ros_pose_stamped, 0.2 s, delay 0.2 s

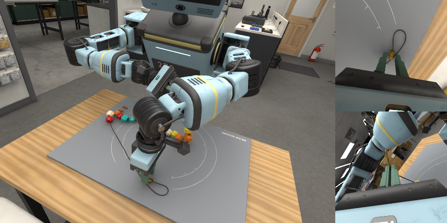R 454 168 201, 28 96 1, 74 -21 -64, 4. L 663 164 26, -1 0 -100, 100 3 -1, 24. Base. Camera 961 307 475, -78 -29 -56, -42 90 11
right_pose: {position: {x: 0.4545, y: 0.1677, z: 0.2007}, orientation: {x: -0.673, y: -0.205, z: -0.389, w: 0.595}}
right_gripper: {position: 0.0035}
left_pose: {position: {x: 0.6634, y: 0.1639, z: 0.0264}, orientation: {x: -0.698, y: -0.716, z: 0.002, w: 0.006}}
left_gripper: {position: 0.0236}
base: {forward: 0.0000, left: 0.0000, turn_left: 0.000}

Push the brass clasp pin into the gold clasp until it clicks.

right_pose: {position: {x: 0.4544, y: 0.1676, z: 0.2008}, orientation: {x: -0.672, y: -0.205, z: -0.389, w: 0.595}}
right_gripper: {position: 0.0004}
left_pose: {position: {x: 0.6643, y: 0.1654, z: 0.0150}, orientation: {x: -0.695, y: -0.719, z: 0.002, w: 0.005}}
left_gripper: {position: 0.0000}
base: {forward: 0.0001, left: -0.0001, turn_left: 0.000}
